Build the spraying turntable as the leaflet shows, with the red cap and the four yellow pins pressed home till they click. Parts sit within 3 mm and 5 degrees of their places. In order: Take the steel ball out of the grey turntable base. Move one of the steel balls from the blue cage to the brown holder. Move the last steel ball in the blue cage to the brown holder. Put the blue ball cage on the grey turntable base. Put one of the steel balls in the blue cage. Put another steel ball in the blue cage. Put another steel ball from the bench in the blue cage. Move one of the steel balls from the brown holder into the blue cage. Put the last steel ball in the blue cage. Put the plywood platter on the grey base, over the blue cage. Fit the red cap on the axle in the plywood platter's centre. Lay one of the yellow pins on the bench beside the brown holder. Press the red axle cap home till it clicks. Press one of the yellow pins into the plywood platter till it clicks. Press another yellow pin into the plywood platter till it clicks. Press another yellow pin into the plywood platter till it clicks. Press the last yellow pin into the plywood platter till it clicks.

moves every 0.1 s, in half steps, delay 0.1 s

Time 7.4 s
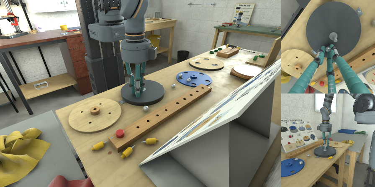C534 R494581375500600500578500563019e484456402

hold
R500482500
R506466496
R535458485
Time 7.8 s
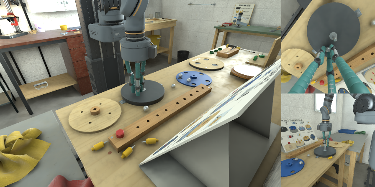C534 R494579375500600500578500563018e483455402

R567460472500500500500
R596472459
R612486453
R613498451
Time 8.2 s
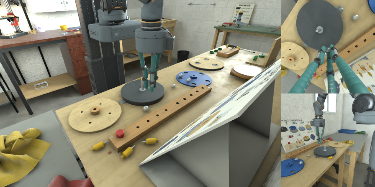C534 R510571368500600501577500563018e489455405

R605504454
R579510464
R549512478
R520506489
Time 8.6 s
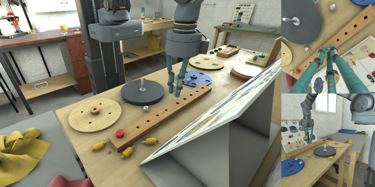C534 R530573360499600501577500563018e503466401

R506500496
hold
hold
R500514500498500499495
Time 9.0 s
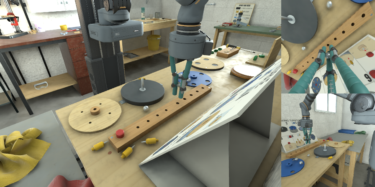C534 R532573359500600500577500563015e505468401

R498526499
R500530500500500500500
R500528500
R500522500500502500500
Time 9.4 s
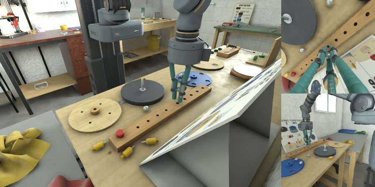C534 R531578359500600500578500563015e506470399

R500516500500502500512
hold
R500502500
R500500500500498500500
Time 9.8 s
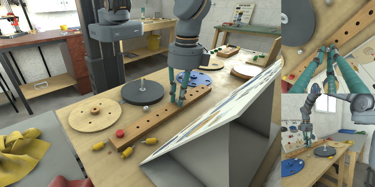C534 R532581359500600500578500562027e506472398

hold
hold
hold
hold
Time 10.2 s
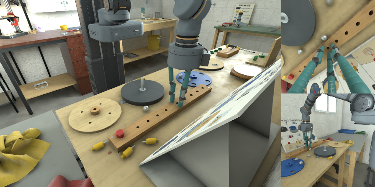C534 R532581359500600500578500563028e506472398

hold
hold
hold
R499498502
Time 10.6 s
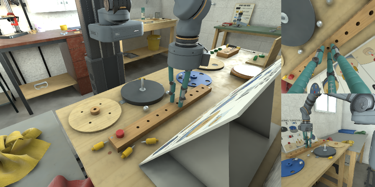C534 R531581359500600500578500563028e506472398

R499484502
R502468505500500500518
R514458528
R528460556
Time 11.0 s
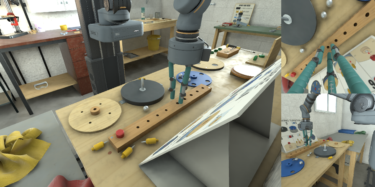C534 R532576360500600500578500563029e506469400

R544470584
R554482602
R557492610
R555500609
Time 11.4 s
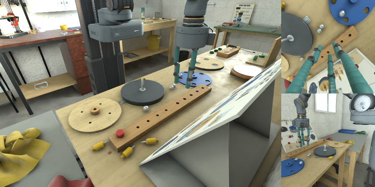C534 R542571379500600500578500563045e511460411

R552506606
R548510599
R536512572
R522514544
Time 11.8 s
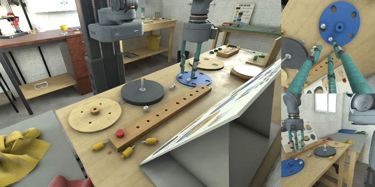C534 R553572402500600500578500563045e520456425

R507510518
hold
hold
R501498498
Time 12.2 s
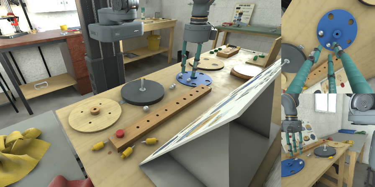C534 R554574405500600500578500563045e523456428

hold
R500502500500500500491
R500514500
R501526503
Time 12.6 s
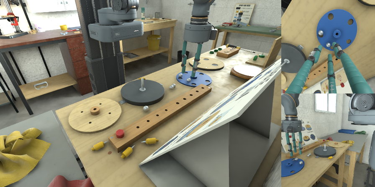C534 R555574405500600500578500563041e523456427

R501538503
R502542501
R500534500498502499500
R500520500498502499475
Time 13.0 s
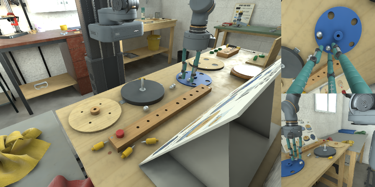C534 R555582405500600500578500563036e526460425

R500510500
R500502500500498500500
hold
hold
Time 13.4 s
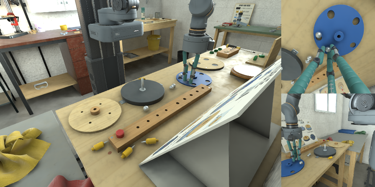C534 R555584406500600500578500563020e527462425

hold
R500488500
R502474496
R509462480500500500490
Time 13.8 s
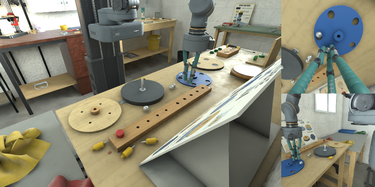C534 R555582405500600500578500563018e527461425

R519458460
R530466435
R539480419
R536502426
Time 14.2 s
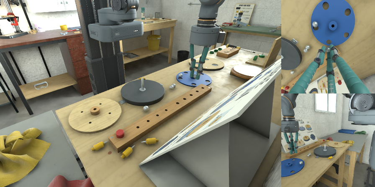C534 R560574395499600500578500563018e525461423

R528518447
R515526471
R506526492
R502522501499502497500
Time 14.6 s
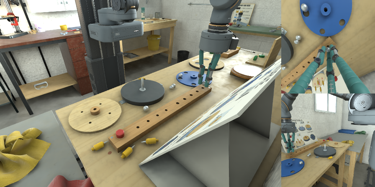C534 R565578385499600500578500563018e528470416

R501516503501502498510
R500508500500500500509
hold
R500500500500498500500
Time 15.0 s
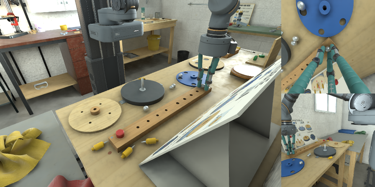C534 R565581385500600500578500563027e529472416

hold
hold
hold
hold
R499484502
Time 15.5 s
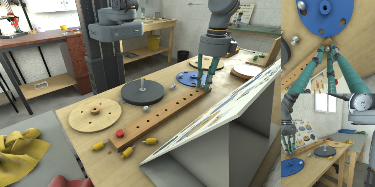C534 R565581385500600500578500563027e529472416

R498466506500500500519
R488458528
R474462556
R460472583
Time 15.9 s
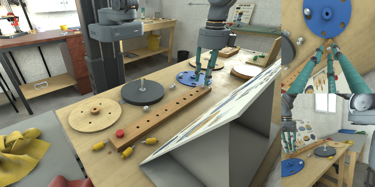C534 R563574389500600500578500563038e527467418

R450484600
R448498606
R450506600
R464510574
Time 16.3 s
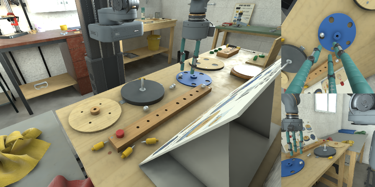C534 R552572411501600499578500563046e521453430

R478512545
R489510519
R495504507
hold
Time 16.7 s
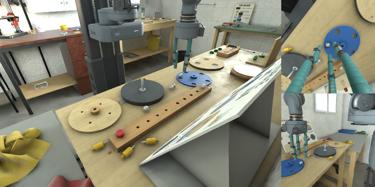C534 R548574419500600500578500563046e521450435

hold
R501514498500500500490
R501530498
R499540497
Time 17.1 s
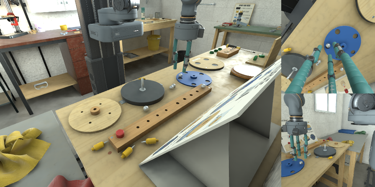C534 R548576419500600500578500563046e521451435

R498542499
R500532500500502500500
R500520500500502500466
R500510500
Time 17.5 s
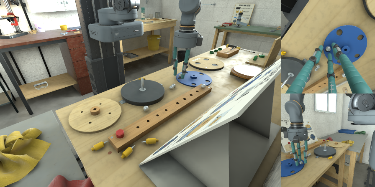C534 R548583419500600500578500562034e526456432

hold
R500500500500498500500
hold
hold
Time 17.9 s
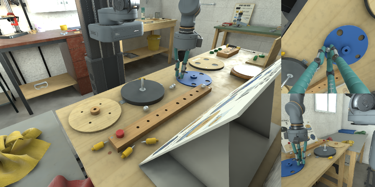C534 R548584419500600500578500563019e527457431

hold
R500484500
R502468494500498500500
R506456472500492500500
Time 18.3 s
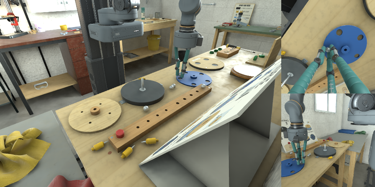C534 R548582419500600500577500563018e526456432

R511454444500486500500
R517462416500480500500
R520474398500476500500
R522488390500474500500
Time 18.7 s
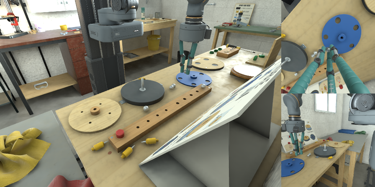C534 R551573405500600500569500572018e521454429

R523498392498472499500
R521514402498476499500
R517526420498482499500
R510534452498490499500
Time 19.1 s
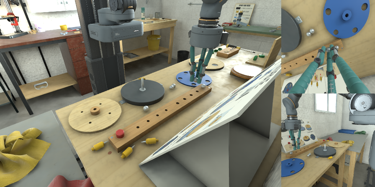C534 R555574383499600501555500584018e521464416

R506534481497496497500
R503526497
R501518503498500499510
R499510502500500500509
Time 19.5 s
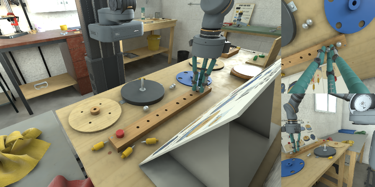C534 R556580379500600500552500585018e522471411

hold
R500498500500498500500
hold
R502500501500500500500
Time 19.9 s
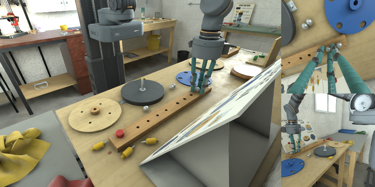C534 R556581379500600500551500586028e523471411

hold
hold
hold
R500484500
R500466504500500500531
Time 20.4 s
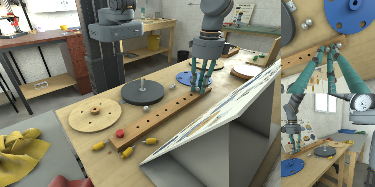C534 R556581379500600500551500586028e523471411

R506458531
R513462565
R522474595
R525488613
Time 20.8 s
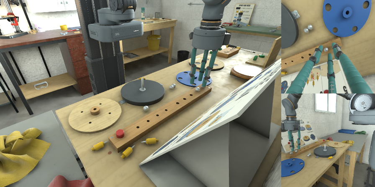C534 R558573386501600500551500586043e522464417

R525500618
R522508610
R517512581
R511514550
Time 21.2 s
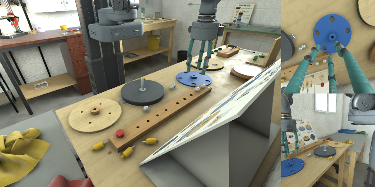C534 R563573410500600499552500586059e527457431

R504508521
hold
hold
R501500498
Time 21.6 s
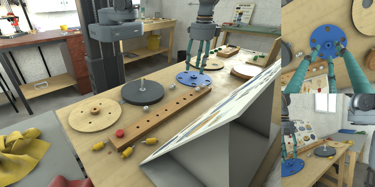C534 R564574417500600500552500586059e529457435

hold
R500508500500500500490
R500520500
R502534501
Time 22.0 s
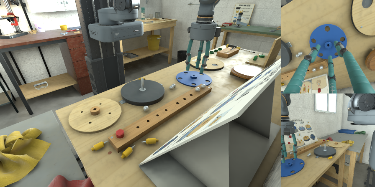C534 R564575417500600500552500586058e529457434

R502542501
R500538500
R500526500500502500500
R500514500500502500473
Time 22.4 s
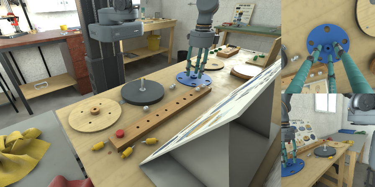C534 R565583417500600500551500586049e533462433

R499506502
R500502500500498500500
R500500500
hold
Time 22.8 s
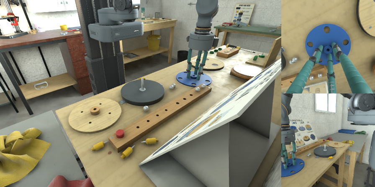C534 R565585417500600500552500586035e534464432

hold
hold
hold
R500484500
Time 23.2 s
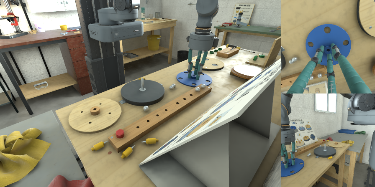C534 R565585417500600500552500586030e534464432

R496468498
R479450489500504500500
R459438478500506500500
R436440461500510500500
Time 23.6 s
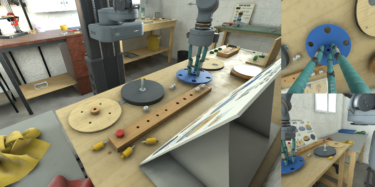C534 R563579416500600500552500585030e530459433

R416452453500512500500
R409464449502514501500
R407472449501514503500
R406480446499514502500
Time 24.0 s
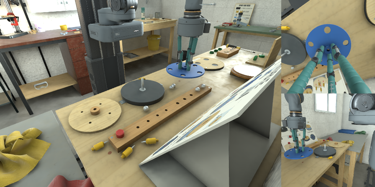C534 R546568407501600500559500580030e514450429

R404484445499514502500
R404486445500516500500
R403488447500514500500
R409494449501512503500
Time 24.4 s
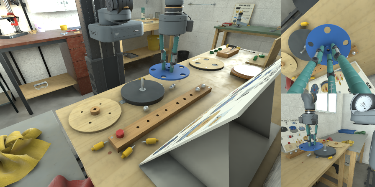C534 R525564395501600500568500573030e499446424

R418498453501510503500
R441502466499506502500
R463506480498504499500
R484504491
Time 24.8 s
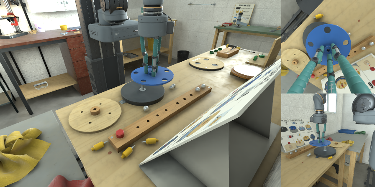C534 R508564385500600500573500568030e488445418

hold
R500498500499500502500
hold
hold
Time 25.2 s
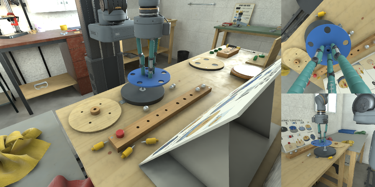C534 R506564384500600500574500568030e487445417

R489496504
R478492510
R468498512
R468506512
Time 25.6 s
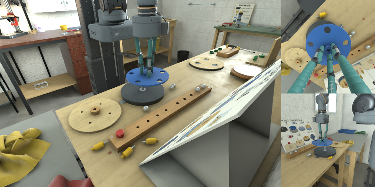C534 R503563385500600499574500568030e485444418

R482512507502500501500
R494514504
R500512500
R502508501
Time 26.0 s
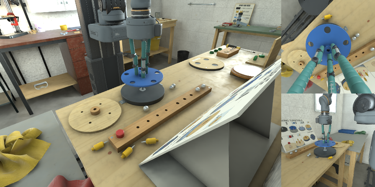C534 R499566386500600500574500568030e483444417

R500506500
R500508500
R500508500
R500508500
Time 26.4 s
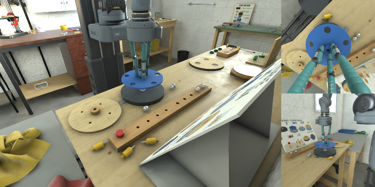C534 R499568386500600500574500568030e484445416

hold
hold
hold
R500510500
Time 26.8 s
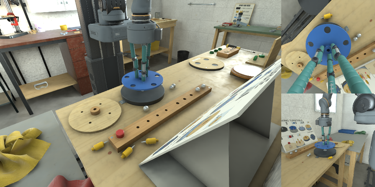C534 R499569386500600500574500568030e484446415

R500524500
R500536500
R500542500
R500536500
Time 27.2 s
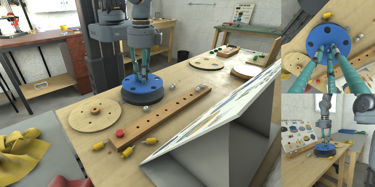C534 R499574386500600500574500568030e486448412

R500524500
R500514500498502499500
R500510500500502500517
R500506500
